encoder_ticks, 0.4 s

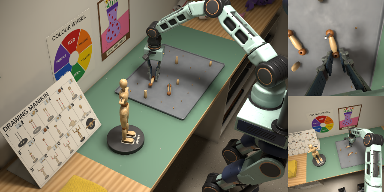R joints 22 60 22 74 -26 51 83, 630 -96 40, 0 -1 -100, 97 24 0, 21. Torso joints 331. Base. Camera -173 1364 1339, 38 -65 -65, -86 -51 0
2300,2733,2303,2889,1755,2625,2989,21,331,0,0,2048

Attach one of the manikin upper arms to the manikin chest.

2289,2626,2342,2969,1768,2662,3035,0,331,0,0,2048
